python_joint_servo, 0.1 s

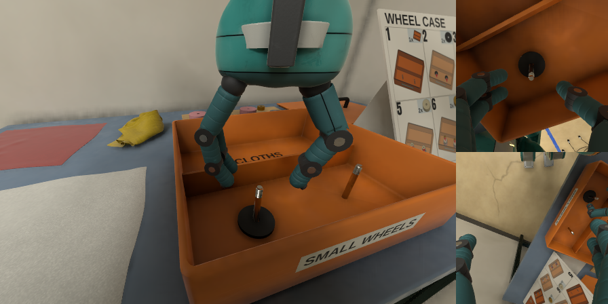R joints 112 52 -48 115 124 -110 8, 293 -83 343, 0 0 -100, 0 100 0, 126, tips 0 -75 146, 12 74 147, -12 74 147. L joints 89 63 -74 138 -90 84 39, 299 140 90, 1 1 -100, 56 -83 0, 56, tips 0 37 145, 12 -36 147, -12 -36 147. Torso joints 478. Base. Head 45 30. Camera 172 64 196, 61 61 -50, 71 -71 0
right.servo_j([1.952, 0.906, -0.840, 2.000, 2.159, -1.924, 0.141])
right.gripper.move(0.126)
right.move_thumb(0.000, -0.075, 0.146)
right.move_index(0.012, 0.074, 0.147)
right.move_middle(-0.012, 0.074, 0.147)
left.servo_j([1.560, 1.094, -1.296, 2.401, -1.573, 1.474, 0.673])
left.gripper.move(0.056)
left.move_thumb(0.000, 0.037, 0.145)
left.move_index(0.012, -0.036, 0.147)
left.move_middle(-0.012, -0.036, 0.147)
torso.move(0.478)
base.move(0.000, 0.000, 0.000)
head.move(0.786, 0.523)

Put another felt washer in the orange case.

left.servo_j([1.567, 1.096, -1.289, 2.401, -1.559, 1.478, 0.671])
